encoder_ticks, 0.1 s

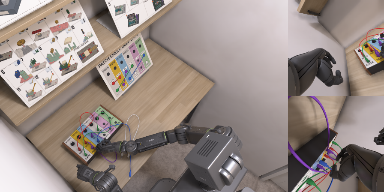R joints 31 10 -67 72 -52 -22 9, 582 75 907, 96 -7 -26, 7 100 -1, 6, tips 14 26 89, 15 53 91, 5 36 61, -9 34 55, -18 33 48. L joints -2 9 -3 127 -11 -71 22, 495 244 1007, 33 9 -94, -91 -25 -34, 12, tips 14 -22 90, 14 -57 92, 5 -37 62, -8 -34 55, -18 -33 50. Torso joints 843. Base. Camera 154 285 2187, 30 -41 -86, -75 -66 6
2402,2158,1284,2871,1451,1802,2145,6,14,26,89,15,53,91,5,36,61,-9,34,55,-18,33,48,2030,2147,2009,3495,1920,1235,2293,12,14,-22,90,14,-57,92,5,-37,62,-8,-34,55,-18,-33,50,843,0,0,2048

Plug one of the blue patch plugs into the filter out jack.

2437,2219,1224,3033,1625,1691,2021,11,14,22,91,15,56,92,5,36,62,-9,34,56,-18,33,50,2030,2147,2009,3495,1920,1235,2293,12,14,-22,91,14,-57,92,5,-37,62,-8,-34,55,-18,-33,50,843,0,0,2048
